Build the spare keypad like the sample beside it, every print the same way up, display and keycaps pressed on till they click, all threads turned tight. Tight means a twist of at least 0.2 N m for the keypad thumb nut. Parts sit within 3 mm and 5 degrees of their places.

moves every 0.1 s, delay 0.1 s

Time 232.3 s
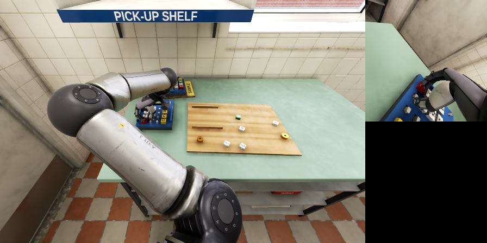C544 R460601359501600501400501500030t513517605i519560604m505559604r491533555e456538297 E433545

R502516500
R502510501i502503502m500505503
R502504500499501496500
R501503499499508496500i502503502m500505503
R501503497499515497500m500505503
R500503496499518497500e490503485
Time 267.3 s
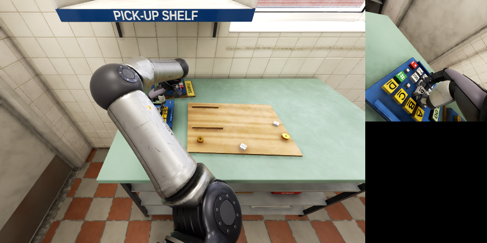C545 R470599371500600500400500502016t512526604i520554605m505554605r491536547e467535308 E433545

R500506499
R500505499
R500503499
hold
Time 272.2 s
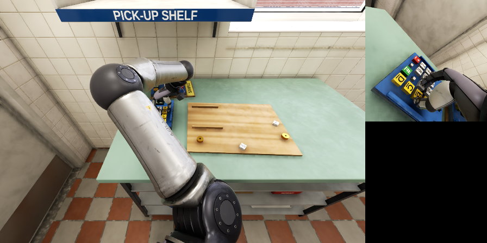C545 R475601371503600500401503516032t513517604i521562606m506563606r491533556e467535308 E433545

R499486497m500503502
R499485498i499500500m500502501
R500487499500502500500i499497499m499497499
Ri499496499m499496498
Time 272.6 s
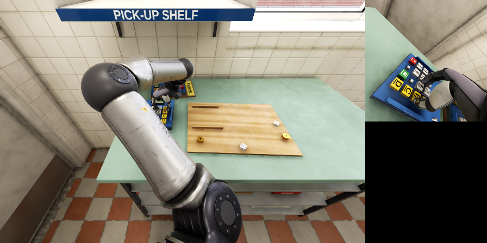C545 R475597370504600499402504521035t513517604i521564607m506566608r491533556e466534305 E433545

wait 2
Rm500499499
R501499499
R507495498
R515491497500503500500e503498501
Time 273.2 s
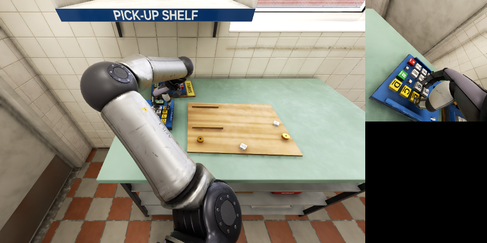C545 R475596370504600499403504522031t513517604i520561606m505561605r491533556e467533305 E433545

R526489496500513500500e502496498
R535491495500524500500e500496496
R543494495501535500500e499495494
R550497494501542500500e498497494
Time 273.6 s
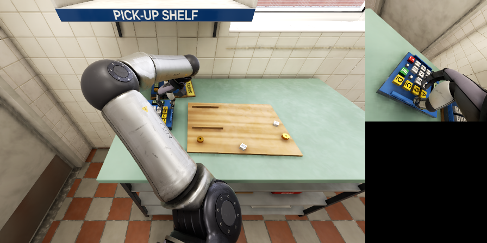C545 R482594370504600498405504532031t513517604i520561606m505561605r491533556e467532304 E433545

R554498494501546500500e498499496
R557499493500548500500e497502498
R557499493500549500500e496504500
R557499493501549500500e496507503
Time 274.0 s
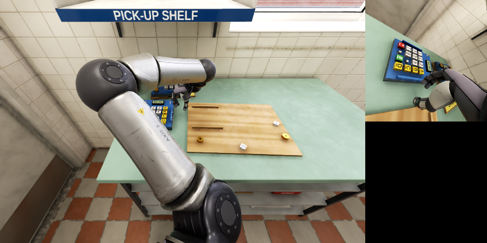C545 R500593368502600497434503575031t513517604i520561606m505561605r491533556e466532303 E433545

R557499493501549500500e496509506
R557499493501549500500e496511508
R557499493501549500500e497514511
R557499493501549500500e498516514
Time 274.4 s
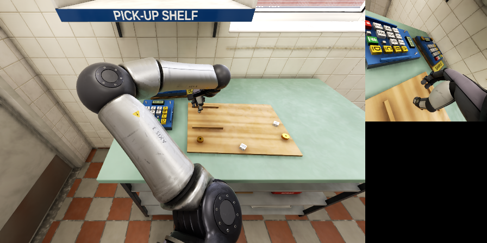C545 R517593367500600497481503598031t513517604i520561606m505561605r491533556e465534305 E433545

R557499493501549499500e499518517
R557499493501549499500e501520520
R557499493501549499500e504523523
R557499493501548499500e508525526
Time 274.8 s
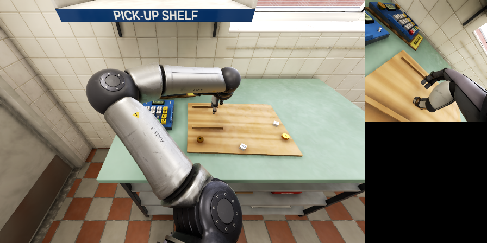C545 R535594365499600498533502594031t513517604i520561606m505561605r491533556e465540310 E433545

R557499493501549499500e511528529
R556499493501549499500e516530531
R556499493501549499500e521532533
R557499493501549499500e527534534
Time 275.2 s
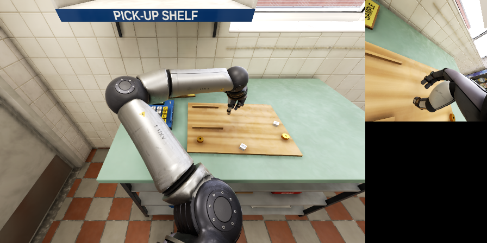C545 R553594363499600499575502566031t513517604i520561606m505561605r491533556e469549319 E433545

R557499493501549499500e535535535
R557499493500549499500e542534534
R557499493500549499500e548532531
R557499493500549499500e556528528
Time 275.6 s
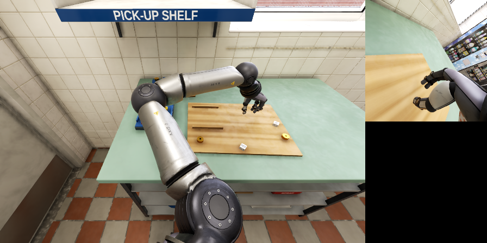C545 R568594362498600499597502526031t513517604i520561606m505561605r491533556e477557328 E433545

R557500493501549499500e563526524
R556501493501549498500e569521519
R551504493500545498500
R544507493500540498500
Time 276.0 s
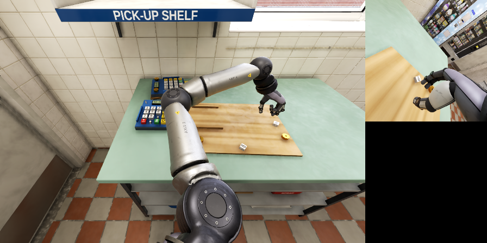C545 R585594360499600500597501475031t513517604i520561606m505561605r491533556e495565336 E433545

R531512495500528499500
R520515496500518499500
R510512498
R504507499
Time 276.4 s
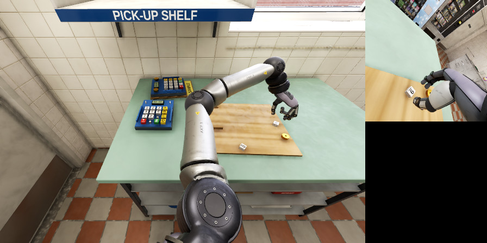C545 R597598359500600500581500441031t513517604i520561606m505561605r491533556e512568338 E433545

hold
R500501500501500500500
hold
R499499499
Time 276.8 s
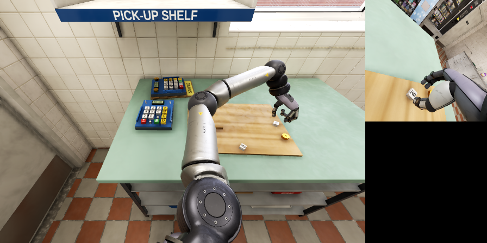C545 R598599359500600500580500440031t513517604i520561606m505561605r491533556e513569338 E433545

hold
hold
R499508499
R499516499
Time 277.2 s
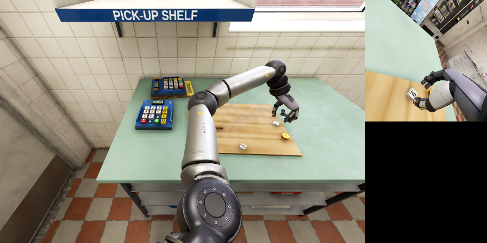C545 R598599359500600500580500440031t513517604i520561606m505561605r491533556e512569338 E433545

R499522500
R499522500
R499516499
hold
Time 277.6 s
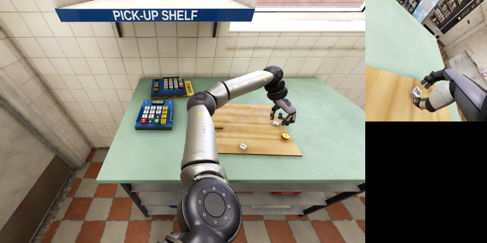C545 R598605359500600500580500440031t513517604i520561606m505561605r491533556e511570338 E433545

hold
hold
hold
Rt500504500i500495499m500496500
Ri500494499
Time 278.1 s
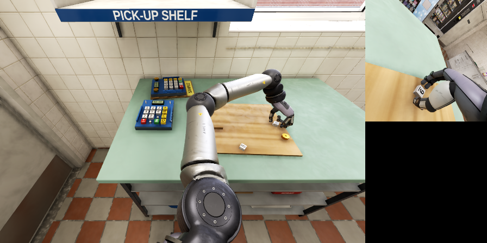C545 R598607359500600500580500440031t513517604i520561606m505561605r491533556e511570338 E433545

Rt500504500i500494500m500496500
Rt500504500i500496500m500496500
Rt500504500i500497500m500496500
Rt500504500m500496500
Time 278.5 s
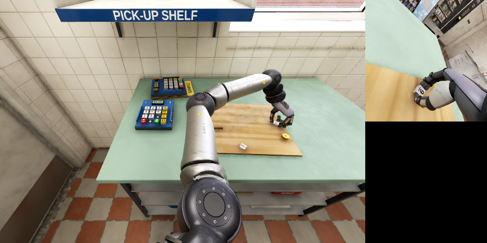C545 R598607359500600500580500440021t513522604i520554605m505556605r491533556e511570338 E433545

Rt500501500m501500500
Rt500505498i499498499m500499499r500501499
Rt500509497i499496498m500497498r500500497
Rt501510497i499495499m500496498
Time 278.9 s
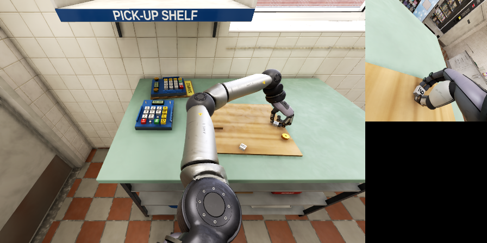C545 R598607359500600500580500440017t513524604i520553605m505554605r491534555e511570338 E433545

R499498500m500495499r500500498
R499489500r500500498
R498480500500497500500t501509498i499494499r500500498
R493470499500488500500i499494498r500500498
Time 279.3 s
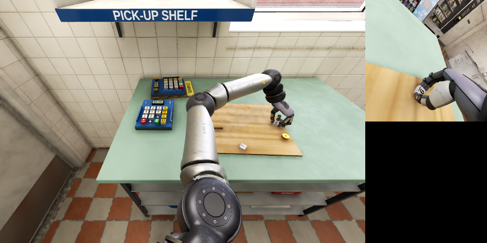C545 R598606359500600500580500440016t513525604i520553605m505554605r491534552e511569338 E433545

R485465499500477500500
R471467501500466500500r500501498
R459472501500458499500e443482492
R449481502500454499500e435479486
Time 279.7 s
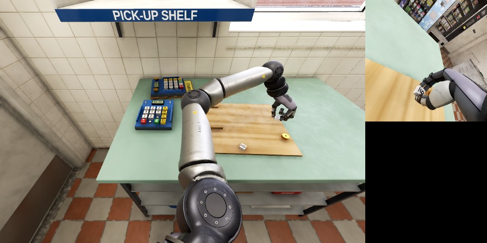C545 R593596359499600500592501461016t513524604i520552605m505553605r491534550e501565337 E433545

R444488502500452499500t501510497r500501498e437477481
R442494501499452500500
R441497501499452500500
R441498501499452500500e452465466
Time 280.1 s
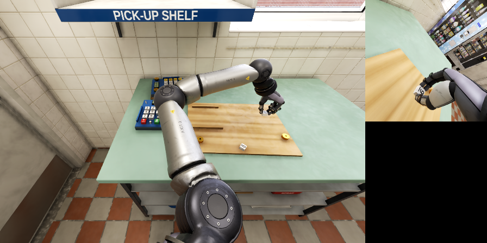C545 R577593360500600500599500511016t513524604i520552605m505553605r491535548e482557330 E433545

R440499502500452500500e459465464
R440499502500452500500e467465463
R441499502500451499500e473466463
R441499502500451499500e479468464
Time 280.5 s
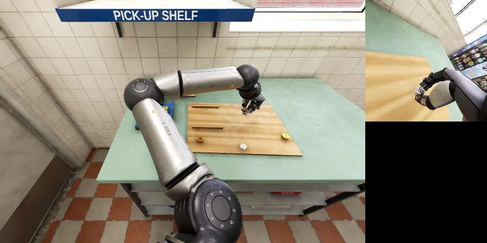C545 R560593361500600500585500553016t513525604i520552605m505553605r491535547e472549321 E433545

R441499502500451499500e485470466
R441499502500451500500e489473469
R441499502500451500500e493476472
R441498502500451500500e496478475
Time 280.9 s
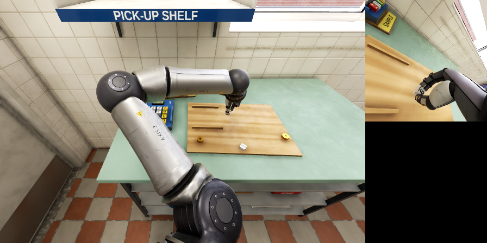C545 R540593362500600500542500591016t513525604i520552605m505553605r491535547e466538308 E433545

R440498502500451500500e498480477
R440499502500452500500e501482480
R440499502500452500500e502485484
R441499503500452500500e503487487
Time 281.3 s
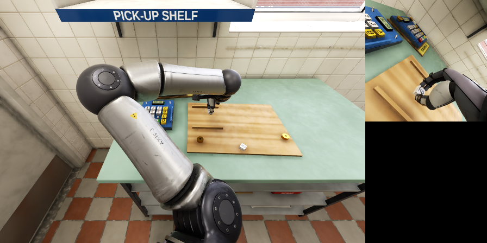C545 R524593362500600500498500600016t513525604i520552605m505553605r491535547e465533303 E433545

R441499503500451501500e504489491
R441499503500451501500e505492495
R441499502500451501500e504494497
R441499502500452501500e503496499
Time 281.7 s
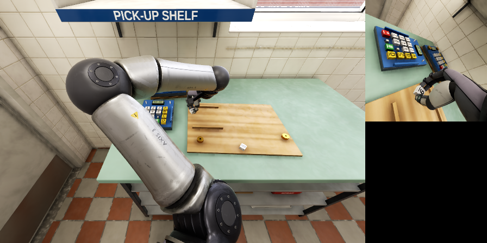C545 R506593364501600500448500586016t513525604i520552605m505553605r491535547e466530299 E433545

R440499502500452500500e503498501
R441500502500452500500e502500504
R442502502500453500500e502503507
R448505501500457501500e501506510
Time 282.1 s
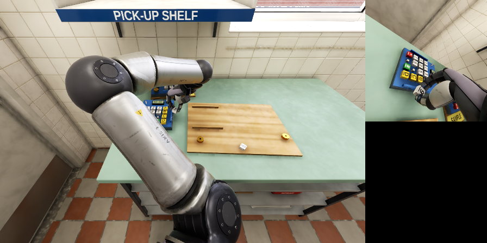C545 R487593364501600500413501549016t513525604i520552605m505553605r491535547e466529299 E433545

R455509501500462501500e500509511
R467513500500472501500
R479516500500483501500i500495499m499495498r500501499
R489513500
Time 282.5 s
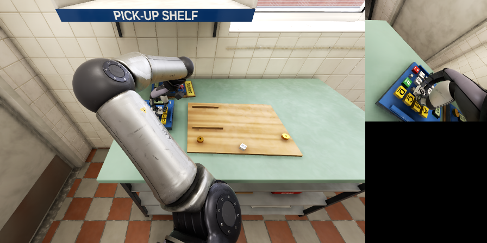C545 R473595365501600500400501508016t513525604i520552605m505553605r491535547e466531302 E433545

hold
hold
hold
hold
